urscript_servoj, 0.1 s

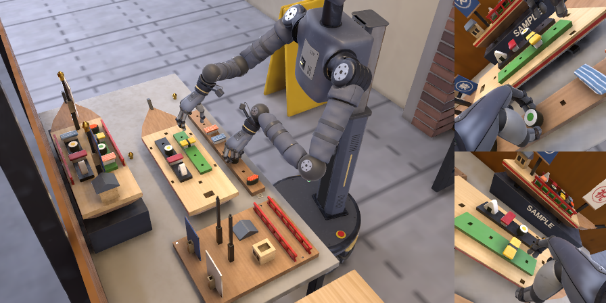R joints 44 18 -45 101 23 -87 36, 576 -52 131, -1 1 -100, 98 22 0, 68, tips 15 5 125, 24 88 126, 7 89 126, -10 40 65, -22 40 57. L joints 34 28 -70 117 5 -98 83, 438 77 23, 0 0 -100, -97 -22 0, 33, tips 15 -22 125, 24 -70 126, 7 -71 125, -10 -40 66, -21 -39 60. Torso joints 724. Base. Camera 803 1298 1205, -20 -72 -67, -96 28 -1
servoj([0.7597, 0.3082, -0.7908, 1.7561, 0.4053, -1.5257, 0.6337]) # right
rq_move(74) # right
set_thumb([0.015, 0.005, 0.125]) # right
set_index([0.024, 0.088, 0.126]) # right
set_middle([0.007, 0.089, 0.126]) # right
set_ring([-0.010, 0.040, 0.065]) # right
set_little([-0.022, 0.040, 0.057]) # right
servoj([0.5994, 0.4880, -1.2264, 2.0489, 0.0893, -1.7055, 1.4457]) # left
rq_move(166) # left
set_thumb([0.015, -0.022, 0.125]) # left
set_index([0.024, -0.070, 0.126]) # left
set_middle([0.007, -0.071, 0.125]) # left
set_ring([-0.010, -0.040, 0.066]) # left
set_little([-0.021, -0.039, 0.060]) # left
set_torso([0.724])
set_base([0.000, 0.000, 0.0000])

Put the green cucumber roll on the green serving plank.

servoj([0.6581, 0.4398, -0.7445, 1.8994, 0.4384, -1.5143, 0.6244]) # right
rq_move(73) # right
set_thumb([0.015, 0.006, 0.125]) # right
set_little([-0.022, 0.040, 0.059]) # right
servoj([0.5998, 0.4885, -1.2260, 2.0498, 0.0891, -1.7058, 1.4454]) # left
rq_move(182) # left
set_thumb([0.015, -0.022, 0.124]) # left
set_index([0.024, -0.064, 0.126]) # left
set_middle([0.007, -0.066, 0.125]) # left
set_ring([-0.010, -0.041, 0.066]) # left
set_little([-0.021, -0.039, 0.059]) # left
set_base([0.000, 0.000, 0.0001])
